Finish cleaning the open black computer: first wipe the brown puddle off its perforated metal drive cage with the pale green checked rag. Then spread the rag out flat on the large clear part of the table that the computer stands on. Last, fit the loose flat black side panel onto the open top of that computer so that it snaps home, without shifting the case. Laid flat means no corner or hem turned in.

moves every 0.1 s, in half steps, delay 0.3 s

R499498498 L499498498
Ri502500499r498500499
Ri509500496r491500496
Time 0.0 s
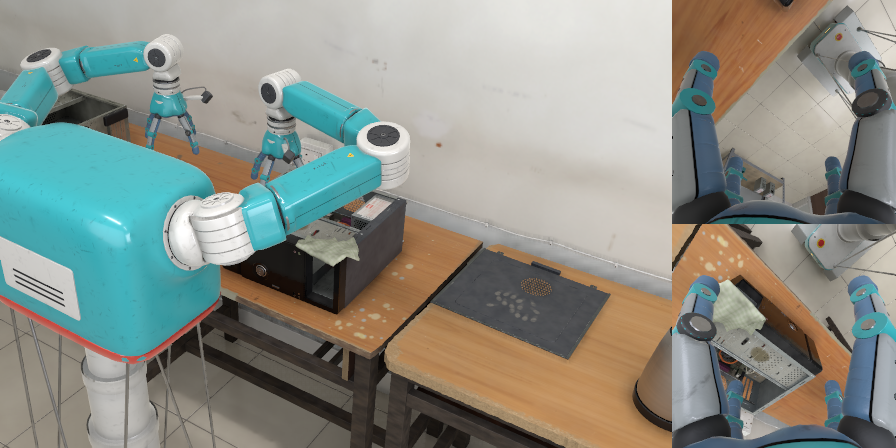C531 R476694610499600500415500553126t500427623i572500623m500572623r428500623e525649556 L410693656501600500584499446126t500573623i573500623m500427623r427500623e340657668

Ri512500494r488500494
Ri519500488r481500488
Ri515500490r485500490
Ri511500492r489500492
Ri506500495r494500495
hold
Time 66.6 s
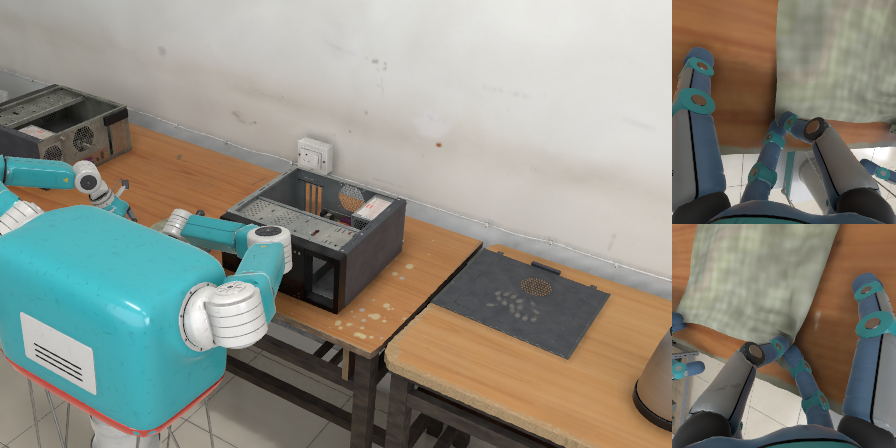C531 R404781671482577561524564427000t500496624i575500622m500508625r425500622e471727595 L369780692541590516583456535000t500504624i577500622m500495628r425500622e288712648

hold
hold
hold
hold
hold
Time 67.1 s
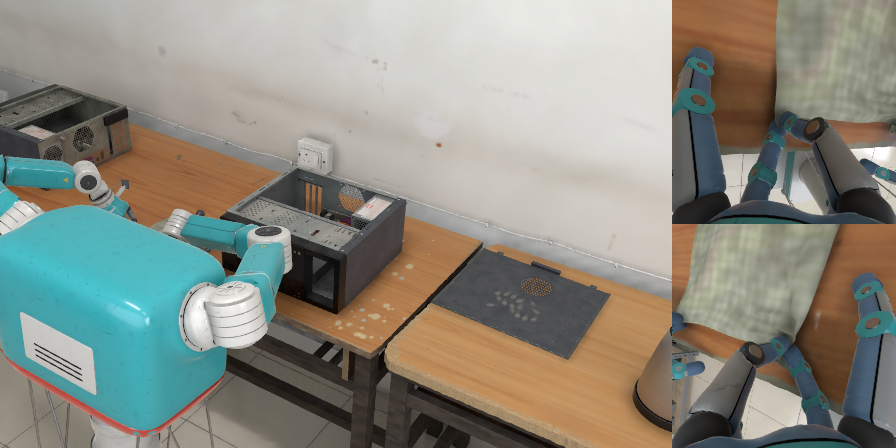C531 R404781671482577561524564427000t500496624i575500622m500508625r425500622e471727595 L369780692541590516583456535000t500504624i577500622m500495628r425500622e288712648

hold
hold
hold
hold
hold
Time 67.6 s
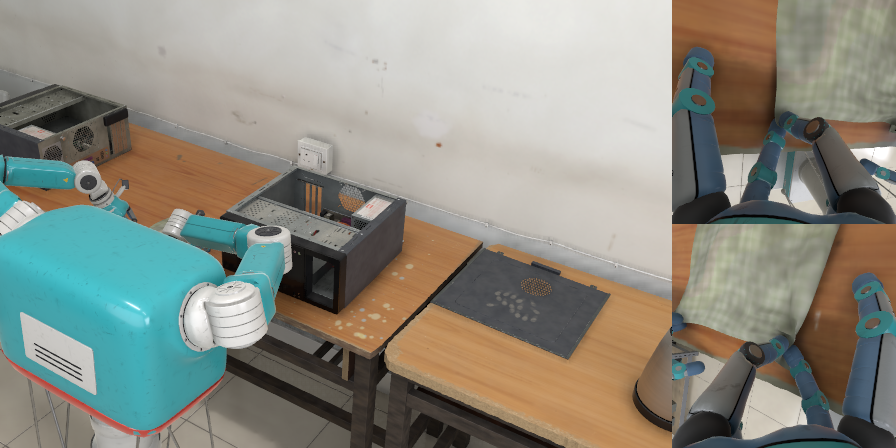C531 R404781671482577561524564427000t500496624i575500622m500508625r425500622e471727595 L369780692541590516583456535000t500504624i577500622m500495628r425500622e288712648

hold
hold
hold
hold
hold
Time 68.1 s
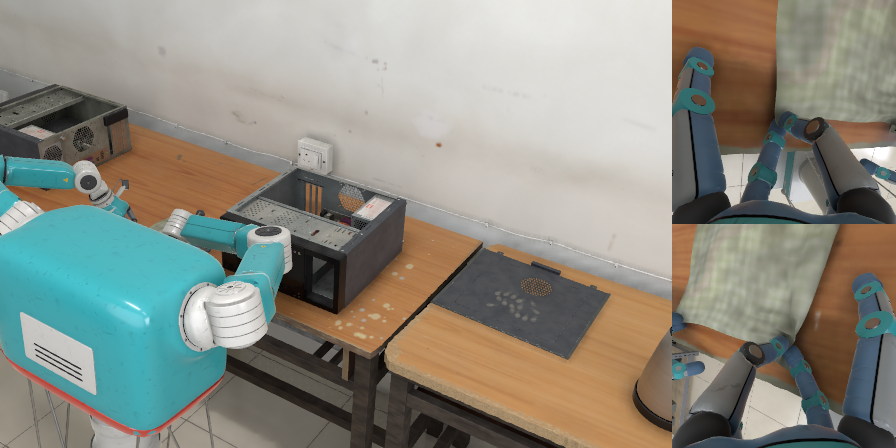C531 R404781671482577561524564427000t500496624i575500622m500508625r425500622e471727595 L369780692541590516583456535000t500504624i577500622m500495628r425500622e288712648

hold
hold
hold
hold
hold
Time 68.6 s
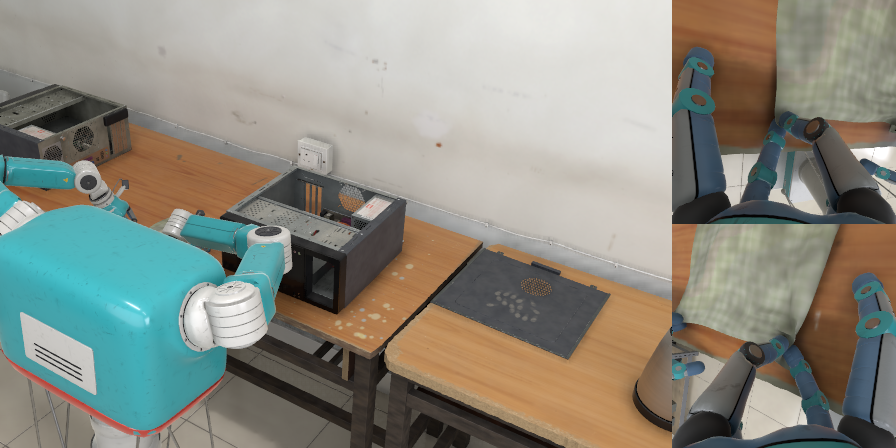C531 R404781671482577561524564427000t500496624i575500622m500508625r425500622e471727595 L369780692541590516583456535000t500504624i577500622m500495628r425500622e288712648

hold
hold
hold
hold
hold
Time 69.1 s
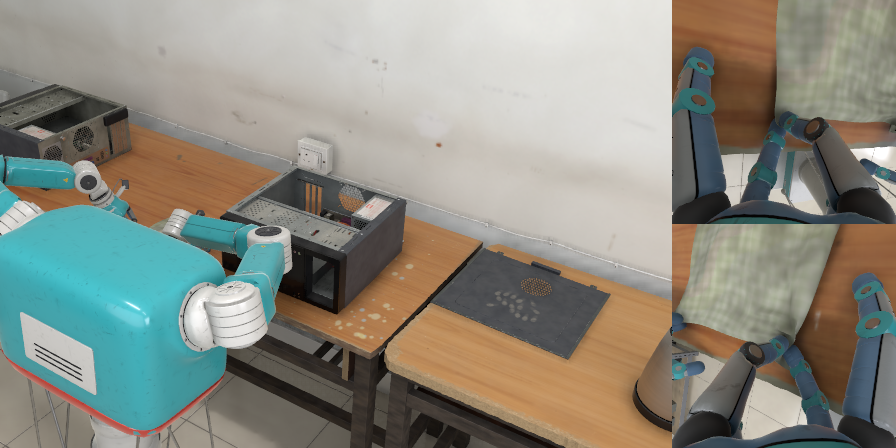C531 R404781671482577561524564427000t500496624i575500622m500508625r425500622e471727595 L369780692541590516583456535000t500504624i577500622m500495628r425500622e288712648

hold
hold
hold
hold
hold
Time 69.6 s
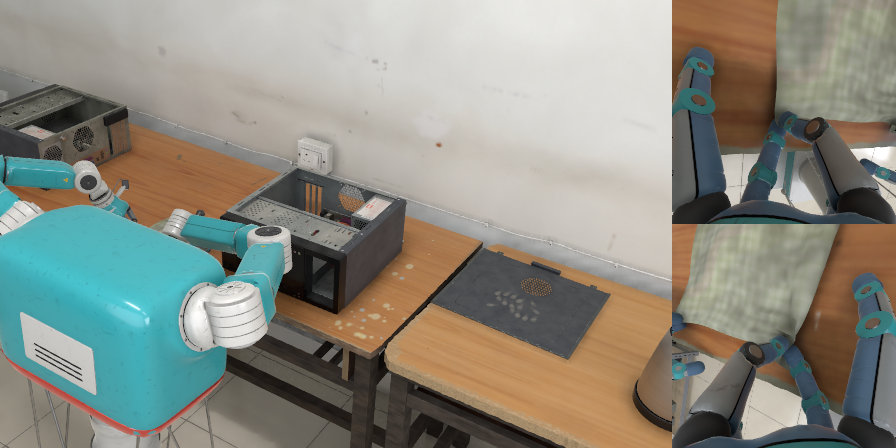C531 R404781671482577561524564427000t500496624i575500622m500508625r425500622e471727595 L369780692541590516583456535000t500504624i577500622m500495628r425500622e288712648

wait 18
R502492501503500497500 L502490501
R503482503507498494500 L504480505501500498500
R505470505512496492500 L504468507503500495500
R508460508516496489500 L507460509502500493500
R509456510516496489500 L509454510502500493500
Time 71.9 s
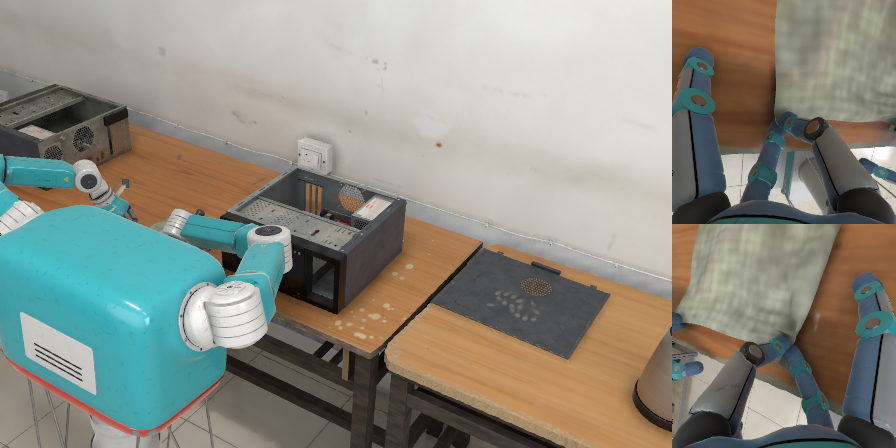C531 R405780672483576563526565429000t500496624i575500622m500508625r425500622e471726595 L370779693542589516583455535000t500504624i577500622m500495628r425500622e288711648

R510452512514494490500 L510452512504500493500
R512446515512494490500 L512446515504500493500
R515442519510494491500 L515442519502500493500
R516438520508494492500 L517438522502500493500
R519434524506494492500 L519436524504500491500
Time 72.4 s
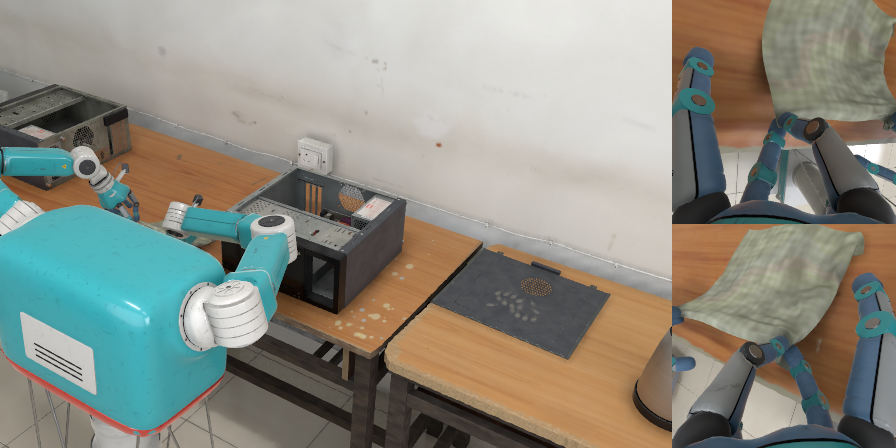C531 R408768675486568572536571440000t500496624i575500622m500508625r425500622e474719596 L373767696547586519579449533000t500503624i577500622m500495628r425500622e288707647

R524436527506494492500 L524436527504500491500e514496513
R527438530507494494500 L527438530504500491500e519498517
R534442534508494498500 L532442535504500491500e522508521
R535446536508492498500 L535446536504500491500
R538446539510492497500 L537446537504500491500
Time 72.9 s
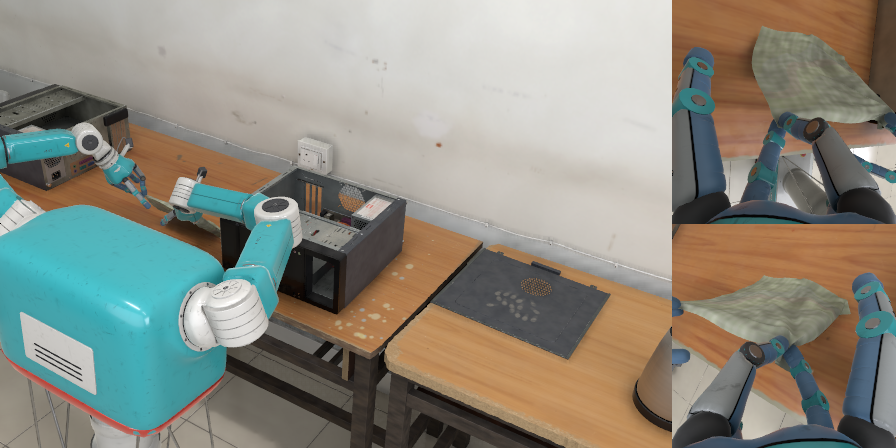C531 R414751683487564576544572447000t500496624i575500622m500508625r425500622e476709596 L379750704554581521575442531000t500503624i577500622m500494628r425500622e291706650

R538446539510494499500 L538448539504498491500
R542454540511494501500 L538454541504498493500
R542464540513494501500 L538462541504500493500
R540476539517498502500 L540474541504500493500
R540484539519500501500 L540484539504500493500
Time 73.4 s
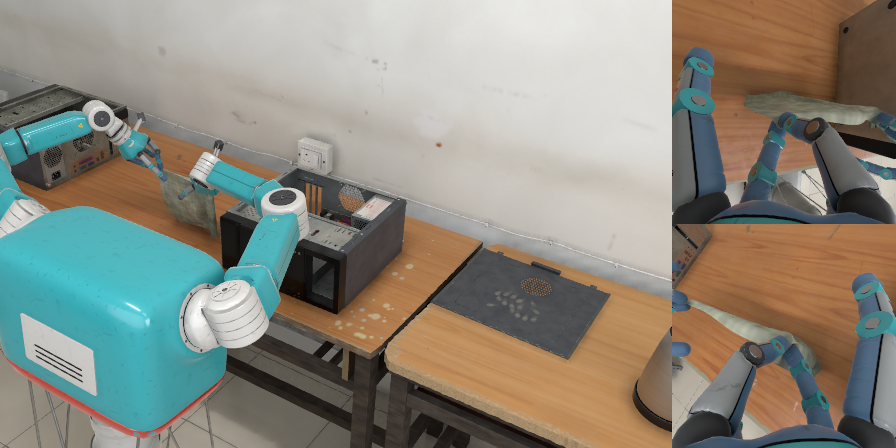C531 R424737694482557580548576456000t500496624i575500622m500508625r425500622e480704595 L390736715560576524570435530000t500503624i577500622m500494628r425500622e301710659

R542494538519500501500 L540492539504500493500
R540500539523500502500 L540496541504500493500
R540502539524500504500 L540498541503500495500
R539502537521502502500e490524503 L537498537503500495500
R531500529519502501500e487510504 L529498529503498495500
